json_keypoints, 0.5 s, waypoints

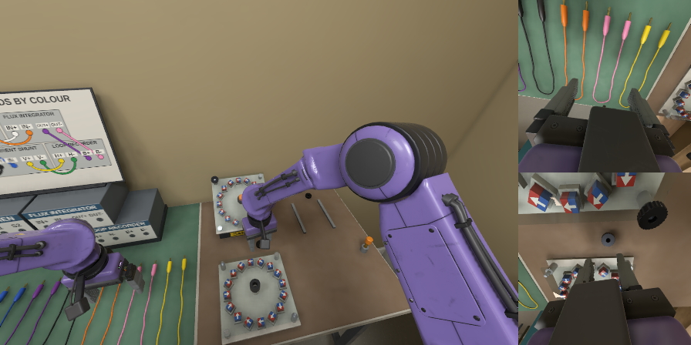R 503 -94 61, -1 0 -100, 14 -99 0, 43. L 410 280 122, 1 0 -100, 0 -100 0, 94. Base. Camera 135 -18 654, 77 -16 -62, -20 -98 0
{"right": {"points": [504.1, -94.1, 181.2, 498.4, -62.4, 61.4, 507.5, -125.2, 61.1]}, "left": {"points": [409.3, 279.8, 242.1, 409.9, 223.1, 122.0, 410.0, 337.1, 122.2]}, "base": [0.0, 0.0, 0.000]}

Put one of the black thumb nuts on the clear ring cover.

{"right": {"points": [531.7, -102.2, 171.2, 532.1, -70.1, 51.3, 531.7, -133.5, 51.1]}, "left": {"points": [408.4, 279.7, 243.2, 408.2, 223.0, 123.0, 409.8, 337.0, 123.4]}, "base": [0.1, 0.0, 0.000]}
